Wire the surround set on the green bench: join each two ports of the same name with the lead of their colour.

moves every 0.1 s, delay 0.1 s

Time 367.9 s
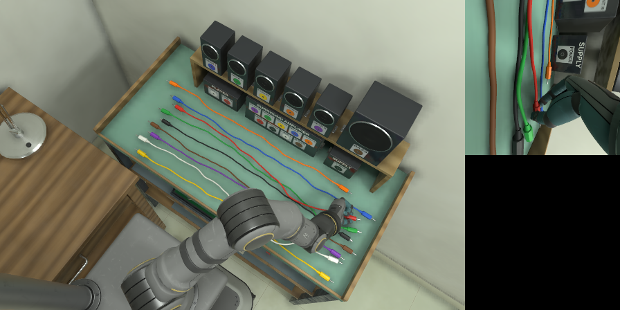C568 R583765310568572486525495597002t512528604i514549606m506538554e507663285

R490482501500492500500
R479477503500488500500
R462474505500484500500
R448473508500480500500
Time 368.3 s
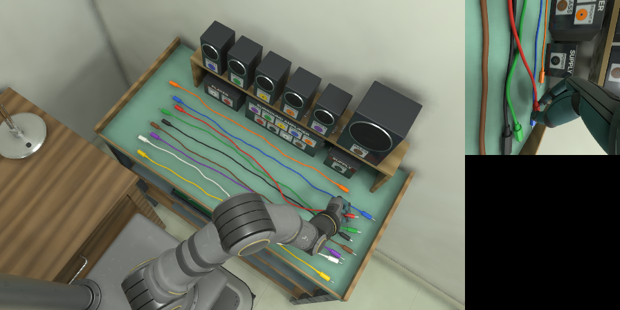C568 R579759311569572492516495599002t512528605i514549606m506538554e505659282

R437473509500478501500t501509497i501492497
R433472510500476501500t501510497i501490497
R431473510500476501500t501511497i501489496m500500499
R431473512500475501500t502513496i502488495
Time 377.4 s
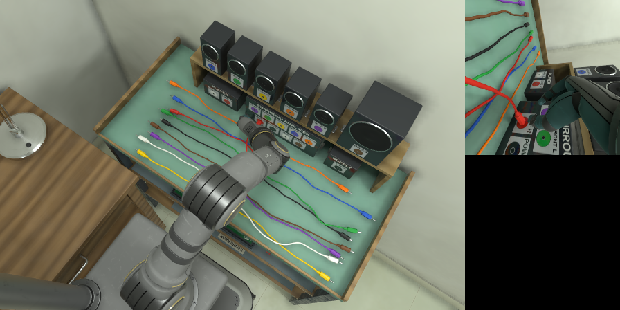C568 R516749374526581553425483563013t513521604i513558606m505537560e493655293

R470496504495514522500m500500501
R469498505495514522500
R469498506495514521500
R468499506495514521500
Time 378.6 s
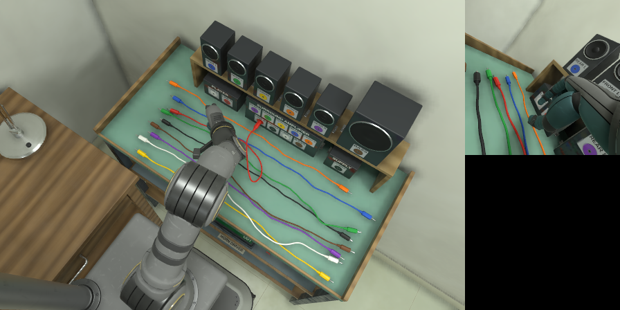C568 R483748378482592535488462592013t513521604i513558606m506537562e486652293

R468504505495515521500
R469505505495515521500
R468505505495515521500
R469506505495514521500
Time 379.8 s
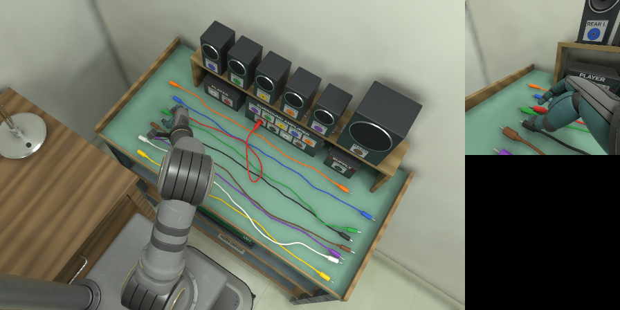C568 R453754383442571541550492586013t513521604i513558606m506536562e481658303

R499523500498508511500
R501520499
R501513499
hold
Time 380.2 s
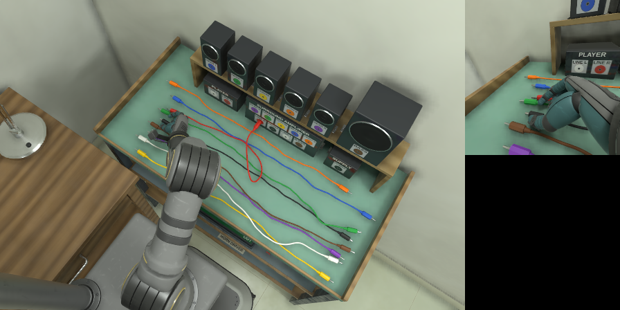C568 R452761383437563545559502581013t513521604i513558606m506537562e483664308

hold
hold
hold
R500503500t500505500i500494500
R499506501
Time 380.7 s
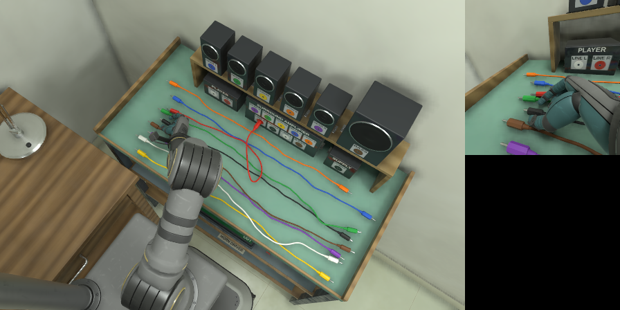C568 R452763383437563545559502580013t513521604i513558606m506536562e484666309

R499506501i500494500
Rt500504500i501494500
Rt500504500i501494500
Ri501494500
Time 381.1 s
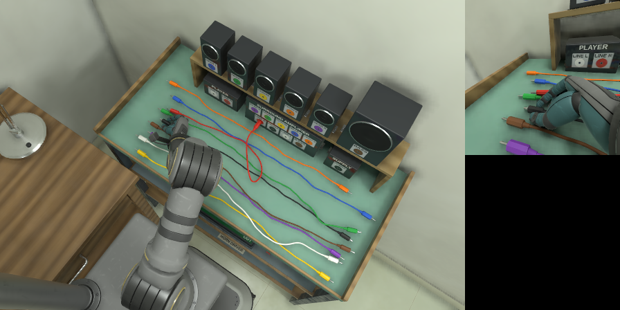C568 R451765384437563545559502580004t513526604i513551606m506536562e484667310

Rt500501500i500497499
Rt500505498i501493497m500500499
Rt501511496i502488495m500500497
Rt501514495i502486494
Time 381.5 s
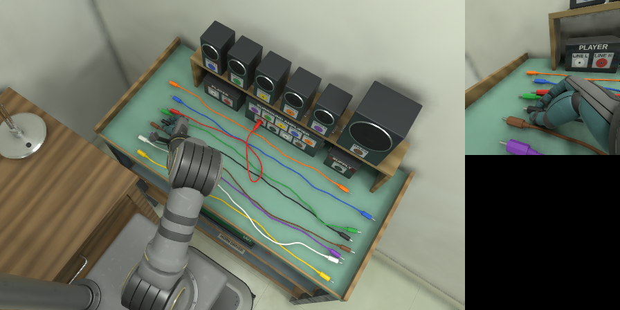C568 R451765384437563545559502580003t513527604i514548605m506537562e484667310

Rt500509497i501492497m500500497
Rt500505499i500495499m500500497
Rt500506498i501495498
R501496499499502500500m500500497
R501492499499504500500t500507498i501493498
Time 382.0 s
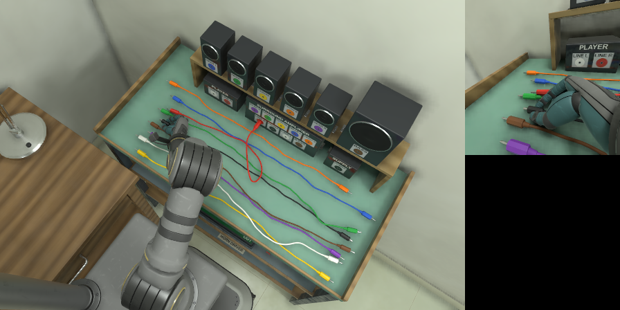C568 R451765384437563545559502580002t513527604i514548605m506537558e484667310

R503484496500509500500t500506499i500495499m500500498
R507479490500513499500m500501498
R515476481500518499500i501494498
R522477473500522499500
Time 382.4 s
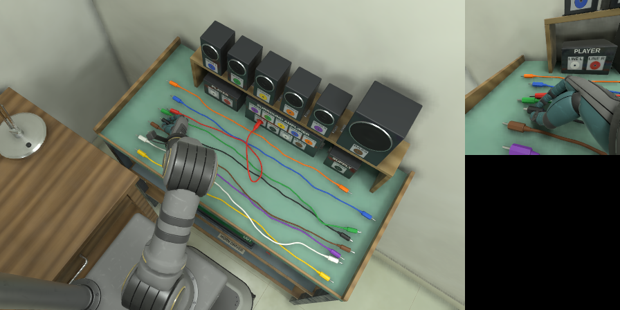C568 R452761383441563549565503576003t513527604i513548606m506537555e481663308

R528477468500524499500
R530478465500525498500t501507498i501493498
R531478465500525498500t501509497i501492497
R532479466500526498500t501510497i501491497m500500499
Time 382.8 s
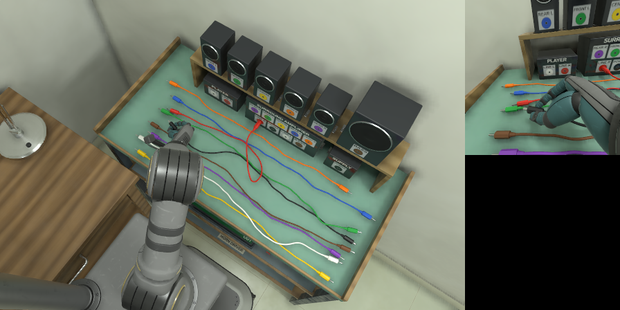C568 R458755376453564561580502560003t513527605i514548605m506538554e476654301

R534481470500526499500t501511496i502489496
R537482476500526499500t501512496i502488496
R539485480500525499500t501513496i502488495m500500499
R539488483500525499500
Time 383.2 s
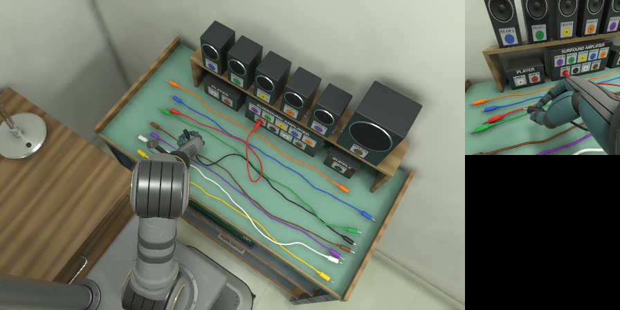C568 R471748365475565572595500533002t513528604i514548605m506538554e472647293

R537492482500525498500
R536495483500526498500
R537499486500526498500
R539502490499526499500t502511496i502490496
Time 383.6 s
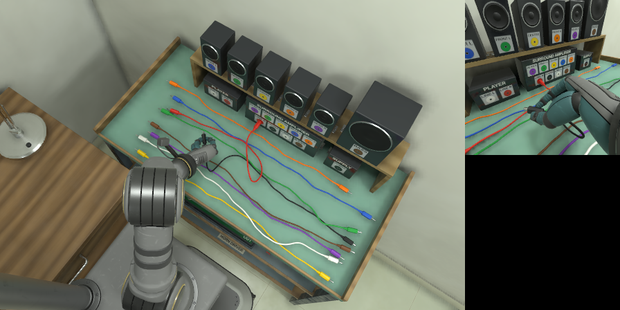C568 R483744359496565576600499506002t513528604i513547605m506538553e470645290

R542506496499525499500t501507498i501494498
R545508501500525499500t501505499i501496499
R547511504500525499500m500500501
R548511506500525498500i501495498
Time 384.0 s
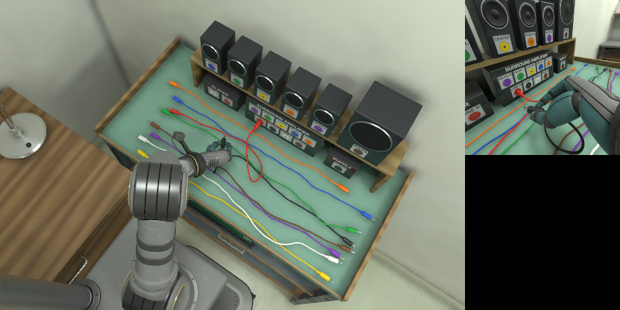C568 R497746357518565574598498478003t513528604i514548605m506538553e472648294

R548512508500525499500
R547513509500524499500
R544516512500521499500
R539519515500517499500
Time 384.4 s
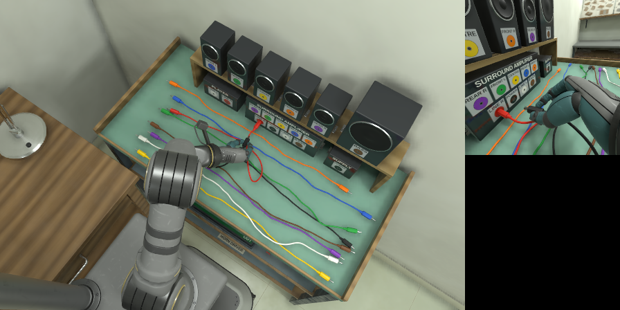C568 R512750359538564566588497453003t513527605i514548605m506538554e477654301

R531521518500511499500
R524520519
R517516518t500507498i500494499m500499501e511522513
R512510515t500506498i500495499
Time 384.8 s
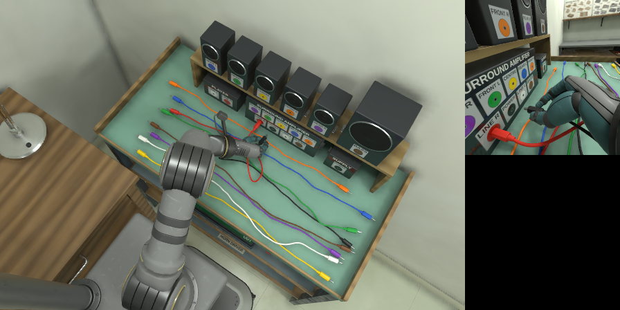C568 R523756364549564559580496440003t513527605i514548605m506538554e481664308

R508505510
hold
hold
hold
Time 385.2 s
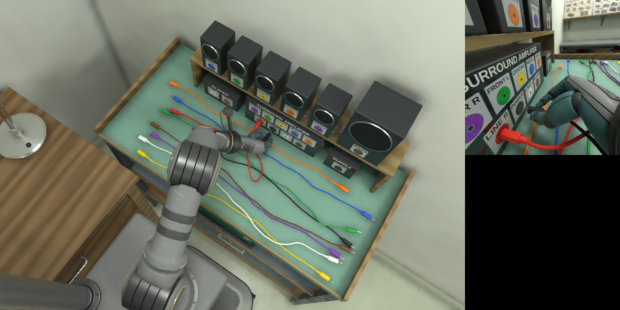C568 R527759368549564559579495439002t513528604i513549606m506537555e483668310

hold
hold
R501499501
R502499503
R503499505
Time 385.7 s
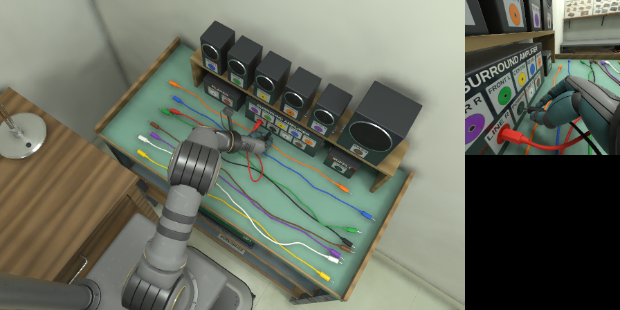C568 R527758369549564559579495439002t513528604i513549606m506537555e483668310

R503499505
R503499505
R503499504
hold
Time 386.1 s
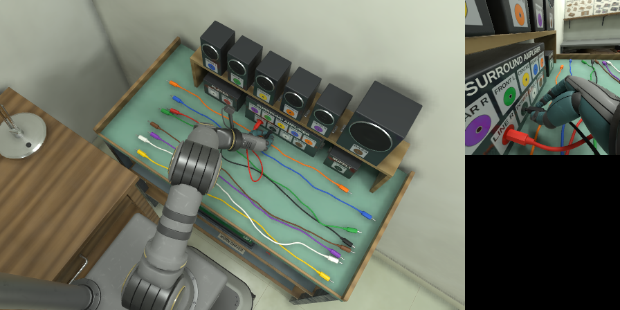C568 R527758370549564559579495439002t513528604i513549606m506537555e483668311

Rt501506498i501493498
R502500501t501507498i501492497m500501499
Rt502509498i502491497
Rt502510497i502490496
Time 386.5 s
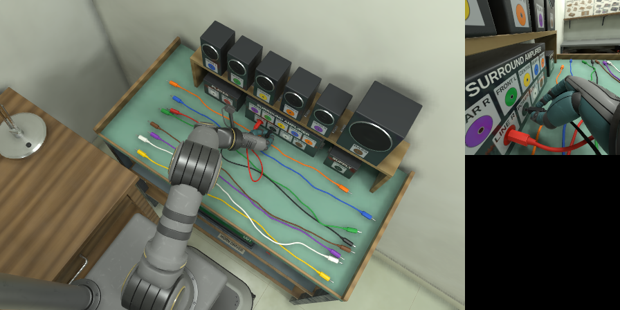C568 R528758370549564559579495439002t512528604i513548605m506537554e483669311

Rt502512496i502489496m500500499
Rt502513495i502488495
R500500500
R499499498t502512496
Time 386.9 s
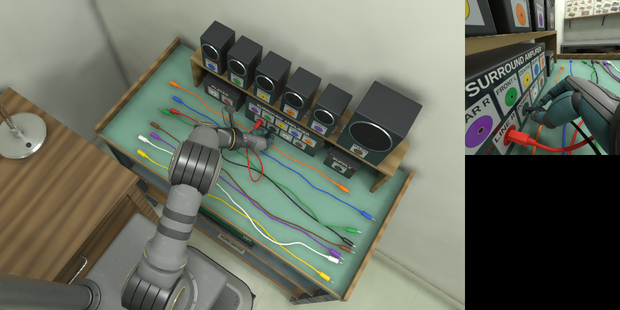C568 R528758370549564559579496439002t513528604i514548605m506538553e484669311

R498499497
R498499496t501508498i501491497
Rt501505499i500495499
hold
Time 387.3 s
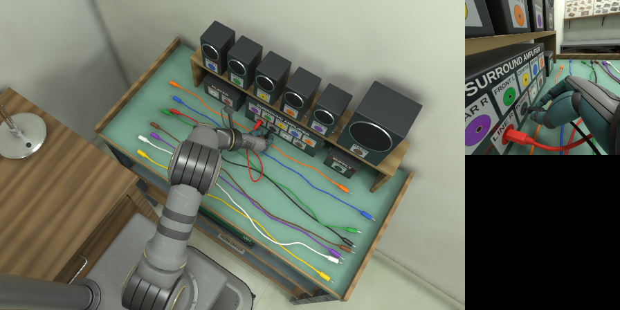C568 R527758370549564559579495439002t513528604i514548605m506538553e483668311

Rm500500501
hold
R500500499
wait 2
R502499501
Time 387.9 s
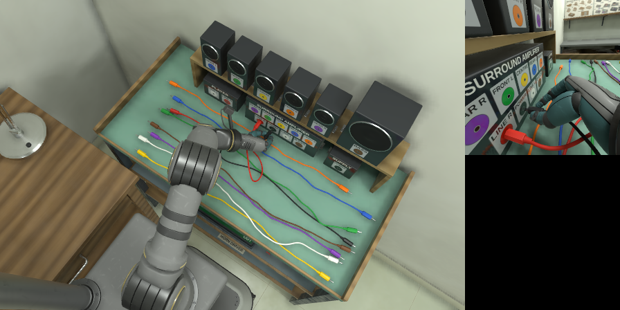C568 R527758369549564559579495439003t513528604i513549606m506538554e483668311

R503499502
R504499504
R504500504
hold
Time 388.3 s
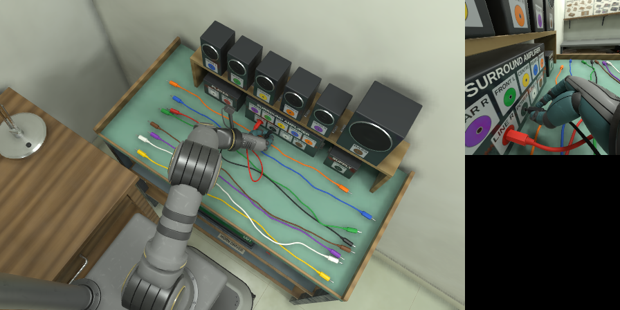C568 R527758370549564559579496439003t513528604i513549606m506538554e483668311

hold
Rt500507498i501493497
Rt501508498i502491497
Rt501510497i502490497m500500499
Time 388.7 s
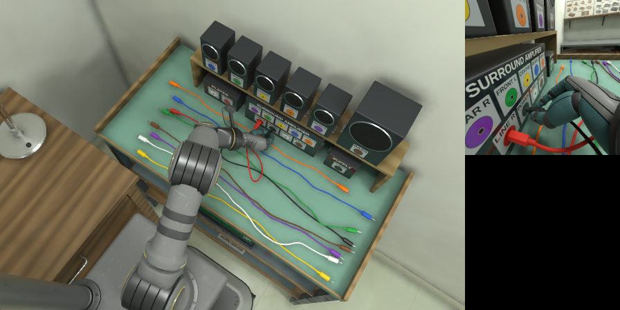C568 R528758370549564559579495439002t513528604i513548605m506538554e483669311

Rt502511496i502489496
Rt502513495i502487495
R501500501502499499500
R501501500504499498500i502488495
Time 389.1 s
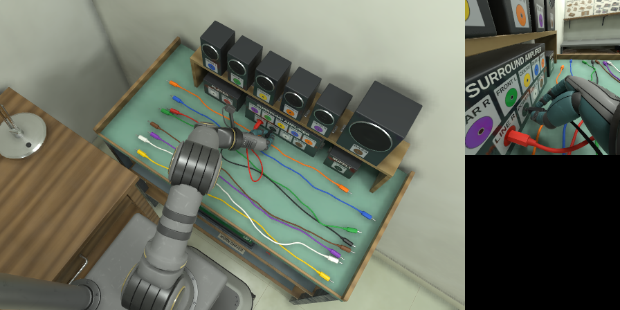C568 R528758370549564559579496439002t513528604i514548605m506538553e484669311

R500502499507497495500
R500502498510496493500
R501502498510496493500
R501502499508497495500t501508498i501492497
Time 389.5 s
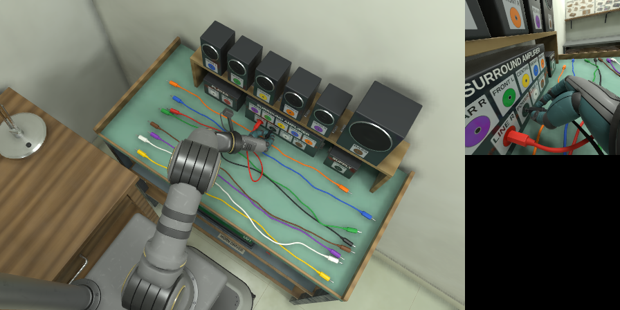C568 R528758370550557565581496441001t513529604i514548605m506538553e483669312

R502501501505498497500t501504499i500495498
R503501503m500500501
Rt501506498i500494498
Rt501507498i501493498
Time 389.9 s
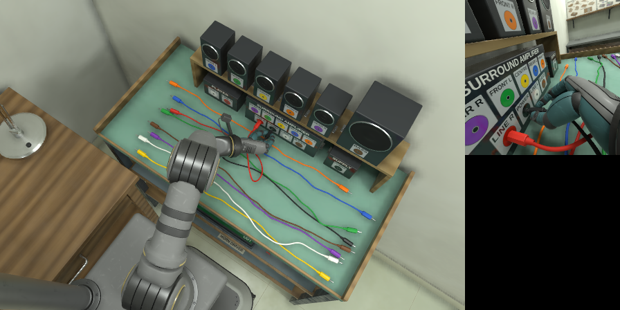C568 R528759370551551569582496443002t513528604i513548605m506538553e482671313

Rt502509498i502491498m500500499
Rt502510497i502490497
Rt502511497i502488496
Rt503512496i502487495
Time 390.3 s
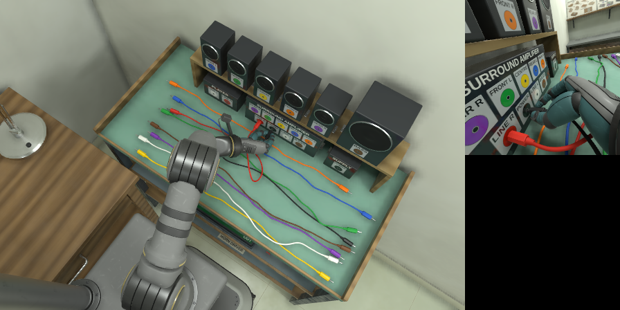C568 R528759370551551569582496443002t512529604i514548606m506538553e482671313

hold
R501500500
R500500499501500499500
R499500498504501497500
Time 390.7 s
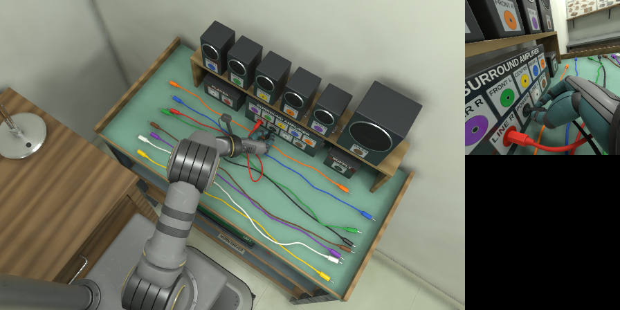C568 R528759370551551570582496443001t513529604i514548606m506538553e482671313

R498501498508502495500
Rt502510497i501490496
R499501499505501497500t502506499i500494498
Rt501504499i499495498
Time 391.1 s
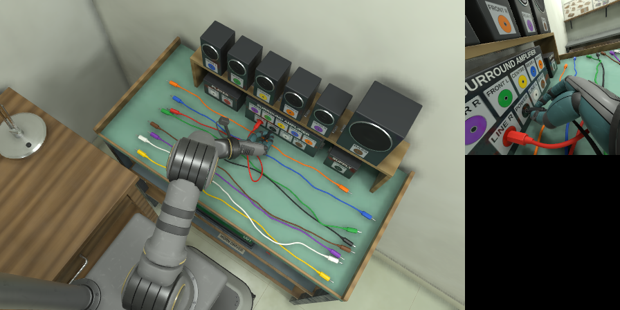C568 R528759370554545572581496442001t513529604i515548606m506538553e482673314

Rt501505499m500500501
hold
hold
hold
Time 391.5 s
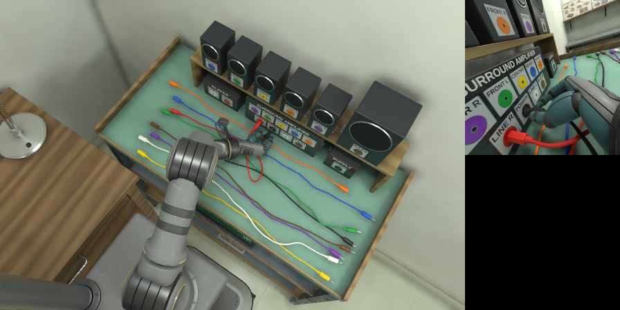C568 R527759370554543572581496441003t514527604i513548605m506537554e481673314

hold
R501500499
hold
R502500499
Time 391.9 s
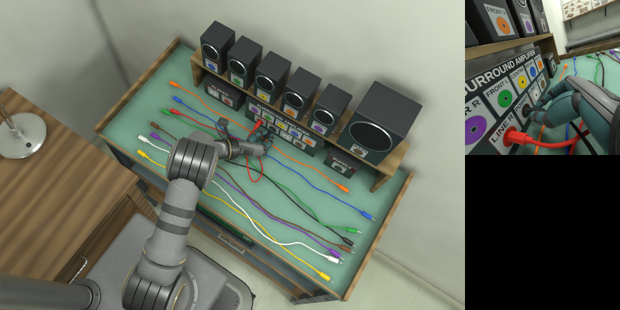C568 R527759370554543572581496441003t514527604i513548605m506538554e481673314

hold
hold
hold
R500500500
R501500501
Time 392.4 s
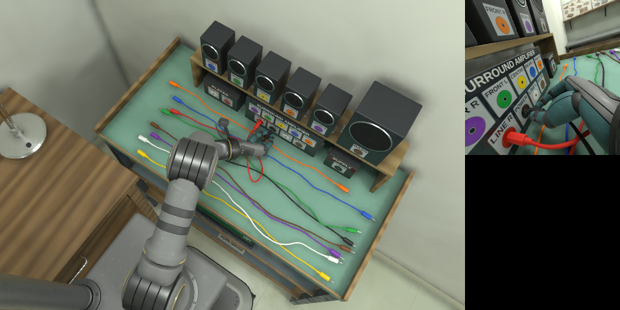C568 R528759370554543572581496441003t514527604i513548605m506538554e482673314

R501500503
R503500504
hold
Rt500507498m500500501
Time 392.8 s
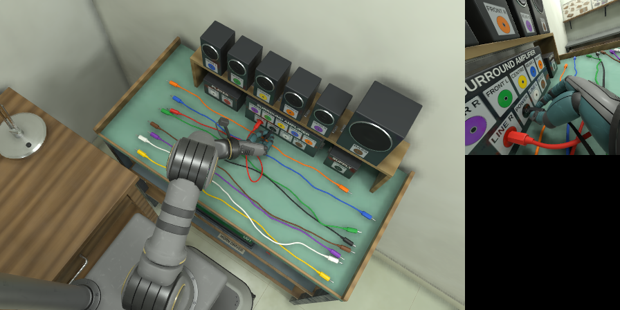C568 R528759370554543572581496441003t514528604i513548605m506538554e482674314

Rt500508497i501493498
R502500502t500509497i501492498m499500500
Rt501510497i501490497m500500499
Rt502511497i502489496
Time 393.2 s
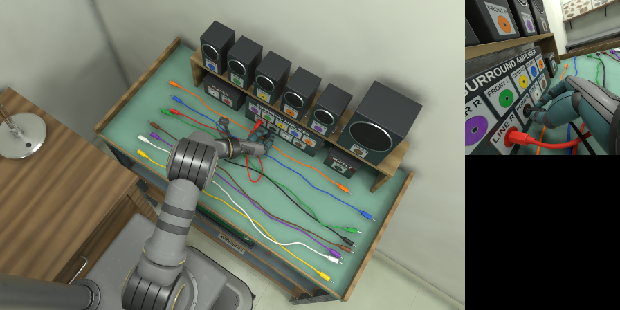C568 R528759371554543572581496441002t513528604i513548605m506537554e482674315

Rt502512496i502487495
R502500501500497500500
R502501500500494500500
R502501500500492500500
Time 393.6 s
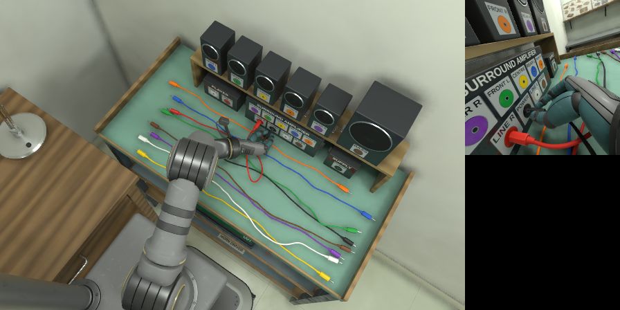C568 R528759371554543572581496442001t513528604i513548605m506537553e482674314

R503501500500492500500
R503500502
R503500503
hold
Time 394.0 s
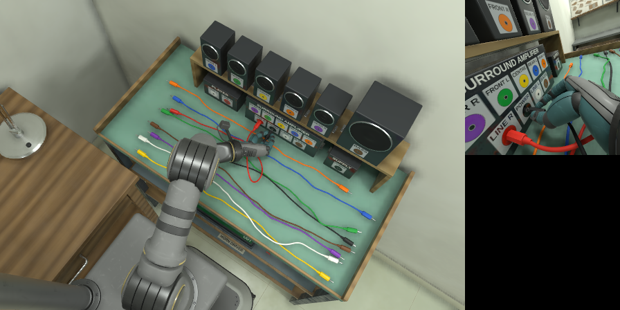C568 R528759370548543576585496448001t513529604i513548605m506537553e482672314

R502500503500499500500
hold
hold
hold
R502499503497500502500
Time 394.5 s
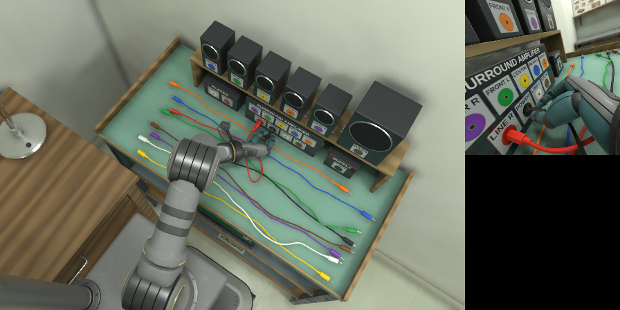C568 R528759371548543577586496449001t513529604i513548605m506537553e482672314

R503498504495500504500
R503497505494500504500
R503498505
R503499505497499502500
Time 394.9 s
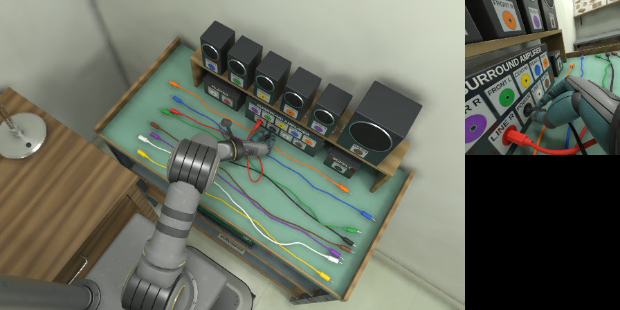C568 R529759371546548575586496449001t512529604i513548605m506537553e483671313

hold
hold
R502500504
hold
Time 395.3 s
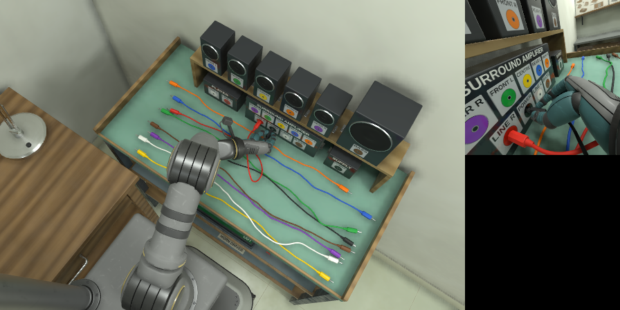C568 R529759371545550574586496450001t512529604i513548605m506537553e483670312

hold
R502501504
R503502505
R503502506
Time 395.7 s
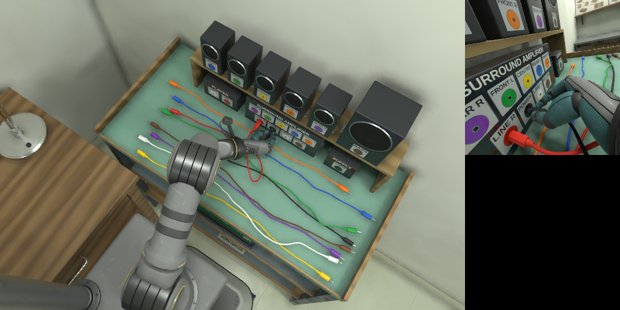C568 R529759371545550574586497450001t512529604i513548605m506537553e483670312

R504502507
R504502508
R504502509
R504501508
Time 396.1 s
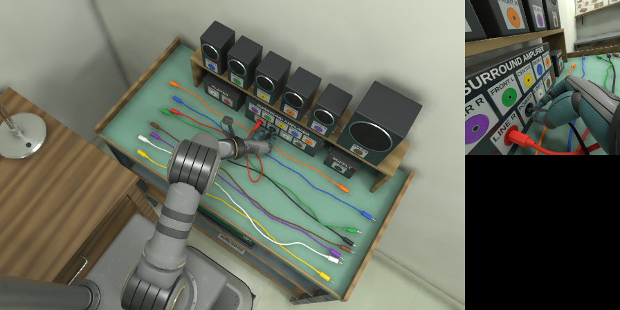C568 R529759372545550574586496449001t511529604i513548605m506537553e483670312

hold
Rt504512496i502488495m500500499
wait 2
R502500503t502506498i501494498
R501499500t500499500i500500501m500500501
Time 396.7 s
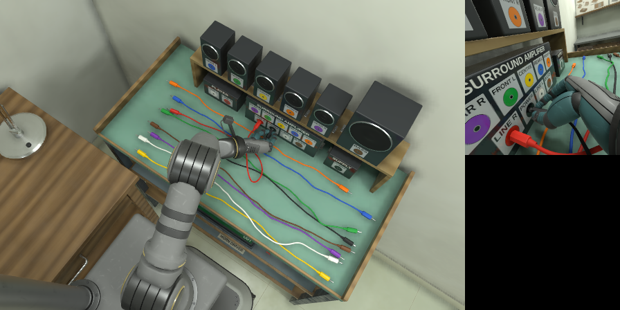C568 R529759372545550574586496449001t511529603i513548605m506537553e483671312

R501499499i500501500
Rt500498500i500501500
Rt500498500i500502499
Rt500497500i499503500
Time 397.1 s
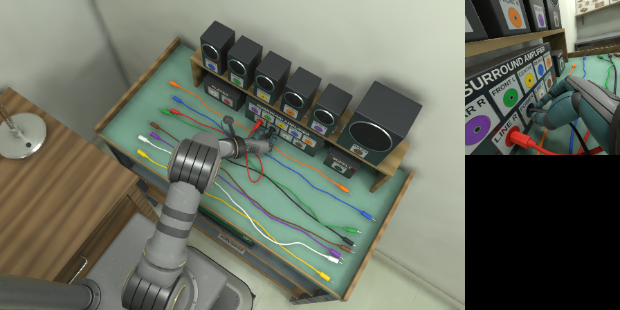C568 R529759372545550574586497450004t511527604i513550605m506537553e483670312

Rt500497500i499503500
hold
Ri500501500
Ri500502500m500500501
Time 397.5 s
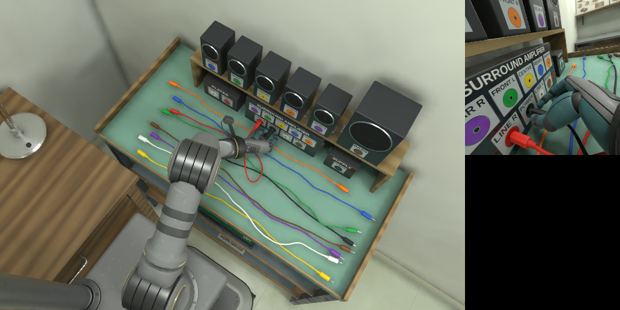C568 R529759372545550574586497450008t511524604i513552605m506538554e483670312

Rt501500500i500502500m500500502
hold
R499500499498501501500
R498500498496502503500m500499501
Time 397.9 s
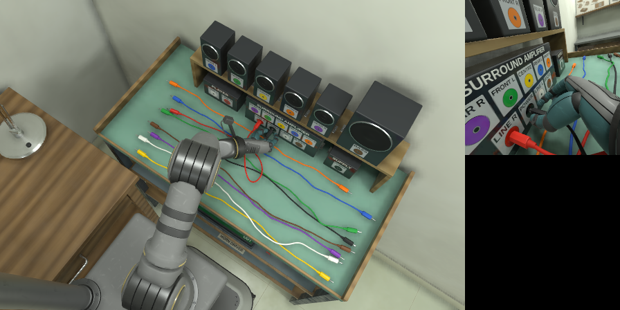C568 R529759372545550574586497450009t512524604i513554605m506537555e483670312

R496500496492504505500
R495500495489505507500m500500502
R494499494486507508500t501500501m499501503
R494500494485507509500
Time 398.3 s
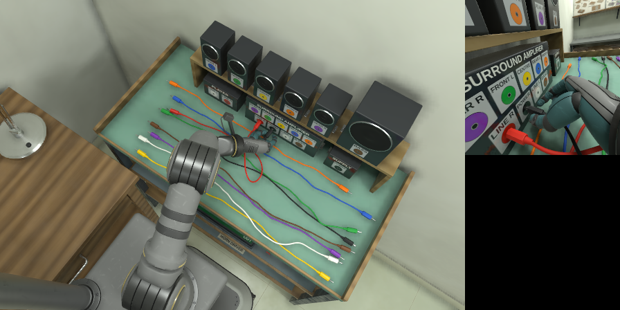C568 R528759370545559567584496446009t512524604i513555605m506537557e483669311

R493500494485507509500m500500502
R494500494487505508500m500500502
R496500496490504506500
R498500497m500500502
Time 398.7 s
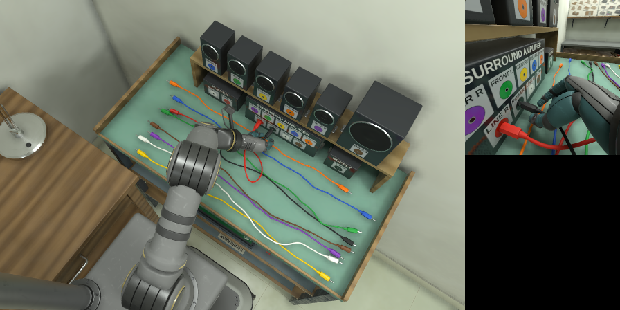C568 R526760368543572554581495441010t513524605i513555605m506537559e483667310

R499500499497502502500
hold
Rm500500501
hold
